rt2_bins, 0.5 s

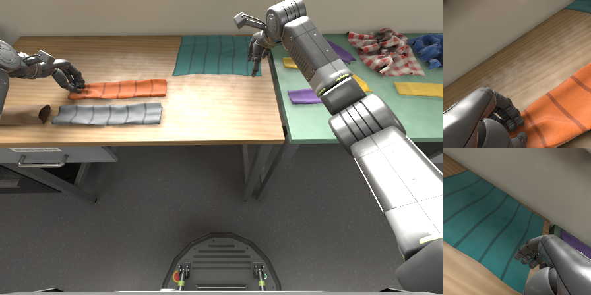R 720 -106 829, -6 14 -99, 100 1 -5, 70, tips 15 5 124, 21 89 125, 4 89 125, -12 90 122, -27 89 109. L 643 485 796, 2 -13 -99, -100 -1 -2, 9, tips 16 -37 122, 21 -61 124, 4 -61 123, -12 -60 121, -28 -63 109. Base. Head 0 52. Camera 133 1 1271, 50 0 -86, 0 -100 0

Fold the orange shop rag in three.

0 128 128 128 128 128 128 70 128 128 128 128 128 128 128 128 128 128 128 128 128 128 128 129 129 129 128 127 128 206 127 136 130 128 126 129 128 127 128 128 127 129 128 128 128 128 128 128 128 128
